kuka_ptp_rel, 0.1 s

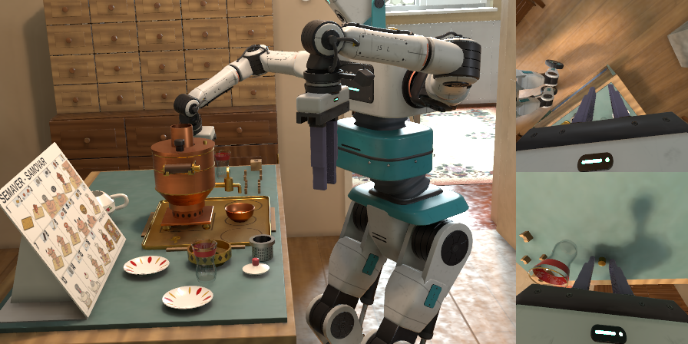R joints 106 86 -127 97 -104 89 149, 294 -590 29, -29 -28 -91, 70 -71 0, 35. L joints 120 50 -110 62 105 -102 -50, 530 433 286, 0 0 -100, 87 50 0, 31. Torso joints 329. Base. Camera 1266 1472 675, -48 -83 -28, -86 51 -4

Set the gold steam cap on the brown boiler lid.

R: GRIP(9.0)
